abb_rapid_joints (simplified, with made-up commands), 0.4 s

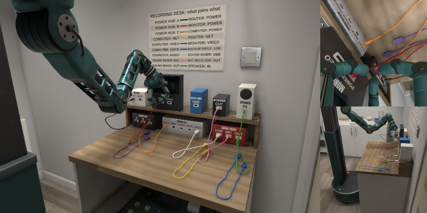R joints -10 41 91 -38 -100 -128, 622 20 178, 18 1 -98, -54 84 -9, 20, tips 0 -18 136, 17 10 137, -15 9 136. Torso joints 651. Base. Camera -258 -480 430, 85 46 -26, 47 -88 -2
MoveAbsJ [-9.6,41.0,90.6,-38.0,-99.9,-127.9], v10, fine, tool0;
g_MoveTo 20.1;
Set_thumb [0.0,-18.1,136.5];
Set_index [16.7,9.6,136.8];
Set_middle [-15.3,8.8,135.9];
Set_torso [651.4];
Set_base [0.0,0.0,0.0];

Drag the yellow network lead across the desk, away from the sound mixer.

MoveAbsJ [-8.7,36.3,102.0,-38.4,-105.0,-132.7], v150, fine, tool0;
g_MoveTo 19.8;
Set_thumb [0.0,-18.5,136.1];
Set_index [15.8,8.9,136.4];
Set_middle [-16.1,9.8,135.6];
Set_base [0.2,0.0,0.0];
